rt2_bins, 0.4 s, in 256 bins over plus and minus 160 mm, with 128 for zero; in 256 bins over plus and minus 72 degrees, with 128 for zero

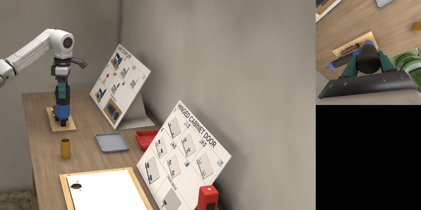R 753 288 168, 0 0 -100, -40 -92 0, 58. Base. Camera 243 -1468 909, 44 81 -39, 89 -45 7

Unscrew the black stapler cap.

0 128 128 128 128 128 128 69 128 128 128
